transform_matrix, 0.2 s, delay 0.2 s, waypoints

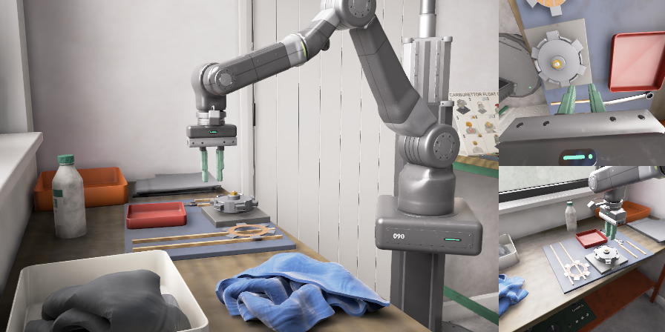R 376 -503 102, 0 -1 -100, 49 -87 0, 23. Camera 1455 -118 312, -95 -26 -16, -26 97 -1
matrix: 0.873 0.488 -0.003 0.376 0.488 -0.873 -0.006 -0.503 -0.005 0.004 -1.000 0.102; gripper: 0.023

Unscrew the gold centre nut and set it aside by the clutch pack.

matrix: 0.929 0.369 -0.004 0.390 0.369 -0.929 -0.005 -0.460 -0.006 0.003 -1.000 0.100
